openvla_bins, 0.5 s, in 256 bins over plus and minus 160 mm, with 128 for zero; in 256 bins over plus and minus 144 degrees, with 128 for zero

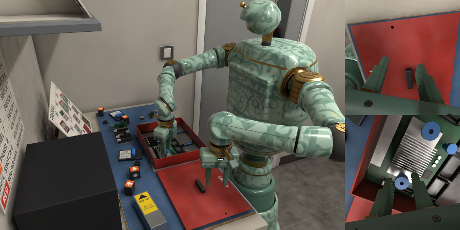R -29 146 1093, -1 88 47, 48 -41 77, 29. L 142 214 835, 0 89 47, -100 1 -3, 44. Base. Camera 703, 1 -89 -46

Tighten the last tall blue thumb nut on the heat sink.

128 128 128 128 81 103 66 128 128 128 128 128 128 101 128 128 128
